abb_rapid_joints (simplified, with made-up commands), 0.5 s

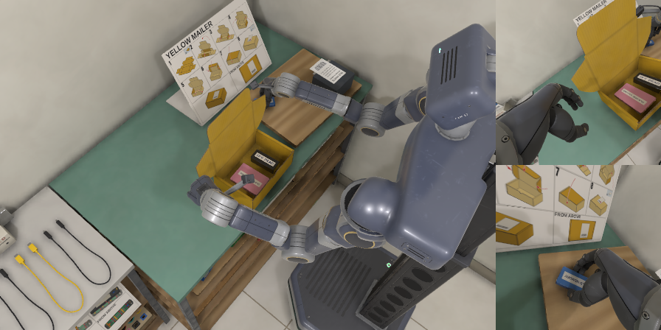R joints 14 35 -33 68 -12 -73 71, 631 -220 815, 15 12 -98, 66 -75 1, 38, tips 15 20 125, 24 72 126, 7 74 126, -10 40 66, -22 39 59. L joints 14 28 16 107 29 -107 -26, 473 268 963, 0 -21 -98, -96 26 -6, 36, tips 15 -21 124, 23 -72 125, 6 -72 125, -10 -40 66, -22 -40 59. Torso joints 591. Base. Camera 58 666 2039, 31 -43 -85, -81 -59 0
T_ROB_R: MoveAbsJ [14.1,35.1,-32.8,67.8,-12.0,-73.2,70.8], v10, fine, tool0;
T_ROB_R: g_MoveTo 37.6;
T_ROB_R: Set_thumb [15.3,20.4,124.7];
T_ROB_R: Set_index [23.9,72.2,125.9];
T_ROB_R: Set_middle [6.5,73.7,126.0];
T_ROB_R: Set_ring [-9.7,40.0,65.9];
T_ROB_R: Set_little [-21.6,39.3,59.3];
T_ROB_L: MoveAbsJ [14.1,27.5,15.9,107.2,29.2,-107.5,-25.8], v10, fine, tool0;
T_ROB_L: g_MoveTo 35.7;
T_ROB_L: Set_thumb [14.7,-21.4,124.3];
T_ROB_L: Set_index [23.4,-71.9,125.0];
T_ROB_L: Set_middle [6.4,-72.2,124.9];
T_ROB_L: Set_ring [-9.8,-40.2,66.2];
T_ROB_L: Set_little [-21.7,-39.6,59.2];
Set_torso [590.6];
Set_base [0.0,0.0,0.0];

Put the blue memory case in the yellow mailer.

T_ROB_R: MoveAbsJ [14.1,35.0,-32.8,67.7,-11.7,-73.2,70.8], v10, fine, tool0;
T_ROB_R: g_MoveTo 18.9;
T_ROB_R: Set_thumb [19.2,58.3,110.3];
T_ROB_R: Set_index [21.3,50.5,119.6];
T_ROB_R: Set_middle [5.4,54.3,118.4];
T_ROB_R: Set_ring [-9.7,39.9,61.8];
T_ROB_R: Set_little [-20.5,39.3,55.9];
T_ROB_L: Set_thumb [15.0,-22.3,124.5];
T_ROB_L: Set_index [23.4,-71.3,125.0];
T_ROB_L: Set_middle [6.3,-71.6,124.9];
T_ROB_L: Set_ring [-9.8,-40.2,66.3];
T_ROB_L: Set_little [-21.6,-39.6,59.3];
Set_base [-0.2,0.3,0.0];
